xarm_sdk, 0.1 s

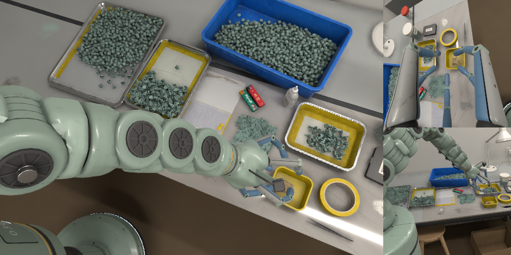R 492 -545 173, 27 -58 -77, -32 70 -64, 60, tips 0 -36 191, 34 -11 192, 21 29 191, -22 30 192, -35 -11 192. Camera 307 -460 808, 32 22 -92, 39 -92 -8
arm.set_servo_cartesian([491.7, -545.3, 173.2, -140.0, -0.1, -155.3])
arm.set_gripper_position(281)
arm.move_thumb(0.0, -36.2, 191.3)
arm.move_index(34.5, -11.2, 191.6)
arm.move_middle(21.3, 29.3, 191.5)
arm.move_ring(-21.5, 29.6, 191.9)
arm.move_little(-34.7, -11.3, 191.7)

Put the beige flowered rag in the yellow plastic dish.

finish()
